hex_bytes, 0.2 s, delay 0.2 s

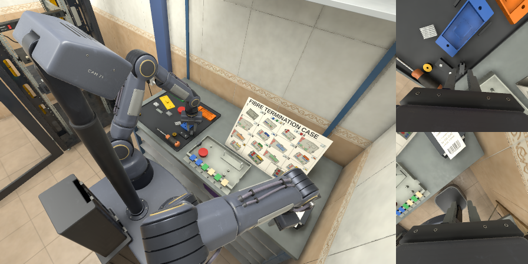R 244 651 203, 0 100 0, 28 0 -96, 26. L -17 840 748, 0 100 0, 100 0 -5, 25. Base. Camera 902, 2 76 65, 100 -2 0

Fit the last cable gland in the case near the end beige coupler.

800800800800800800C3E7FC808862800800800C55800800800
